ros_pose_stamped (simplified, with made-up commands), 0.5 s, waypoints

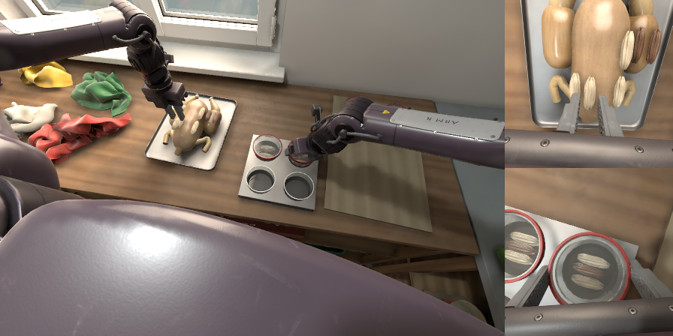R 534 -4 61, 35 21 -91, 51 -86 0, 99. L 486 418 119, 1 -5 -100, 11 -99 5, 22. Base. Camera 117 24 664, 44 16 -89, 34 -94 0
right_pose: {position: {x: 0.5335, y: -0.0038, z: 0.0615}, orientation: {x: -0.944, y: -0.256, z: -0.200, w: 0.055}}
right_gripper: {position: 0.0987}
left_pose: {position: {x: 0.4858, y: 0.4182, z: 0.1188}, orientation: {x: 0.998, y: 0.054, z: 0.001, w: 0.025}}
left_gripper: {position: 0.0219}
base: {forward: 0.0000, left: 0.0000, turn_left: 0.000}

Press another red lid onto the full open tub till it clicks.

right_pose: {position: {x: 0.5340, y: -0.0034, z: 0.0482}, orientation: {x: -0.944, y: -0.255, z: -0.202, w: 0.056}}
right_gripper: {position: 0.0897}
left_pose: {position: {x: 0.4855, y: 0.4176, z: 0.1196}, orientation: {x: 0.998, y: 0.054, z: 0.001, w: 0.025}}
base: {forward: 0.0000, left: 0.0001, turn_left: 0.000}
